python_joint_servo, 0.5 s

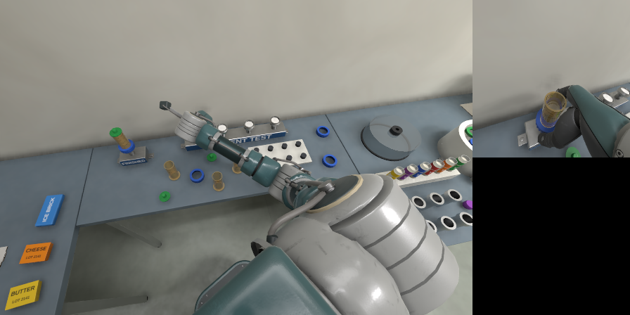R joints 21 24 -24 93 -8 -81 99, 614 -242 97, 39 16 -91, 38 -93 0, 59, tips 14 7 125, 24 80 125, 7 81 126, -10 41 59, -22 40 54. Torso joints 762. Base. Head -38 58. Camera 107 -46 710, 42 -33 -85, -62 -78 0
arm.servo_j([0.368, 0.419, -0.416, 1.618, -0.136, -1.407, 1.722])
arm.gripper.move(0.059)
arm.move_thumb(0.014, 0.007, 0.125)
arm.move_index(0.024, 0.080, 0.125)
arm.move_middle(0.007, 0.081, 0.126)
arm.move_ring(-0.010, 0.041, 0.059)
arm.move_little(-0.022, 0.040, 0.054)
torso.move(0.762)
base.move(0.000, 0.000, 0.000)
head.move(-0.669, 1.004)

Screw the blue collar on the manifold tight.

arm.servo_j([0.455, 0.782, -0.571, 1.499, 0.835, -0.784, 0.729])
arm.gripper.move(0.055)
arm.move_thumb(0.014, 0.011, 0.125)
arm.move_index(0.024, 0.082, 0.125)
arm.move_middle(0.007, 0.082, 0.126)
arm.move_ring(-0.010, 0.041, 0.063)
arm.move_little(-0.021, 0.038, 0.058)
